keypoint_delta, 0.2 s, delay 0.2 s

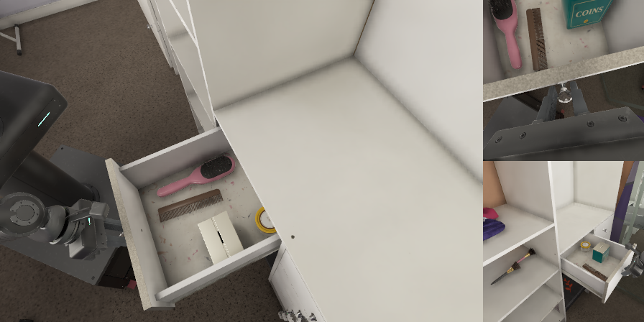R -295 618 148, 46 88 8, 41 -14 -90, 27. Camera 1336, -4 88 47, 100 5 0

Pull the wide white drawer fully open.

R500500500488505526512497474
